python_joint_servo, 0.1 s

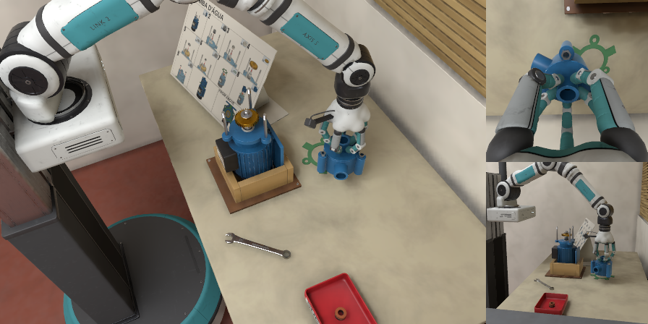R joints 17 58 77 0 46 -53, 668 -190 123, -1 0 -100, 82 57 0, 29, tips 0 -21 145, 21 -7 146, 14 18 146, -13 19 146, -20 -6 146. Torso joints 750. Base. Camera 230 -786 973, 17 60 -78, 93 -37 -8
arm.servo_j([0.304, 1.008, 1.338, 0.003, 0.799, -0.916])
arm.gripper.move(0.029)
arm.move_thumb(0.000, -0.021, 0.145)
arm.move_index(0.021, -0.007, 0.146)
arm.move_middle(0.014, 0.018, 0.146)
arm.move_ring(-0.013, 0.019, 0.146)
arm.move_little(-0.020, -0.006, 0.146)
torso.move(0.750)
base.move(0.000, 0.000, 0.000)

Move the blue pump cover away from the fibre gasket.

arm.servo_j([0.373, 1.049, 1.255, -0.001, 0.838, -0.982])
arm.gripper.move(0.014)
arm.move_thumb(0.000, 0.002, 0.131)
arm.move_index(-0.013, 0.003, 0.122)
arm.move_middle(-0.007, -0.009, 0.122)
arm.move_ring(0.009, -0.009, 0.122)
arm.move_little(0.012, 0.004, 0.122)
